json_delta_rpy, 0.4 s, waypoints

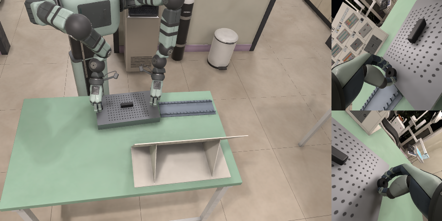R 384 -98 58, 1 1 -100, 86 -51 0, 22, tips 12 21 104, 20 56 106, 5 56 106, -8 36 47. L 452 152 58, 0 0 -100, -87 49 0, 23, tips 13 -20 104, 20 -56 105, 5 -55 105, -8 -36 47. Base. Camera 1203 -307 1048, -52 38 -77, 48 87 11

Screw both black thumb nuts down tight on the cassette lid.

{"right": {"position": {"x": -1.0, "y": 0.3, "z": 0.3}, "rotation": {"roll": -0.3, "pitch": 0.2, "yaw": -48.8}, "grip": 0.09, "thumb": {"thumb_x": 3.4, "thumb_y": 18.6, "thumb_z": -5.8}, "index": {"index_x": -1.4, "index_y": -9.4, "index_z": -2.6}, "middle": {"middle_x": -1.0, "middle_y": -10.0, "middle_z": -4.0}, "ring": {"ring_x": 0.0, "ring_y": 1.0, "ring_z": -1.0}}, "left": {"position": {"x": -0.9, "y": 0.1, "z": -1.1}, "rotation": {"roll": -0.5, "pitch": 0.0, "yaw": -48.8}, "grip": 0.10, "thumb": {"thumb_x": 0.0, "thumb_y": -17.6, "thumb_z": -4.9}, "index": {"index_x": -1.2, "index_y": 8.1, "index_z": -2.5}, "middle": {"middle_x": -0.2, "middle_y": 9.7, "middle_z": -3.8}, "ring": {"ring_x": 0.0, "ring_y": 0.0, "ring_z": -0.1}}}
